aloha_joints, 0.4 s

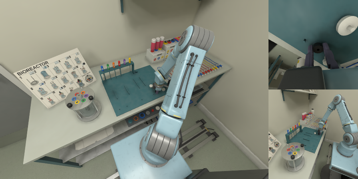R joints 52 44 20 123 -48 23 -63, 400 -251 22, 0 0 -100, 87 -50 0, 24. Torso joints 528. Base. Camera 8 151 710, 56 -28 -78, -45 -90 0
[0.903, 0.761, 0.341, 2.144, -0.840, 0.404, -1.097, 0.34, 0.528, 0.000, 0.000, 0.000]

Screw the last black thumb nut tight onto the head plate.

[0.909, 0.748, 0.354, 2.147, -0.833, 0.418, -1.106, 0.00, 0.528, 0.000, 0.000, 0.000]
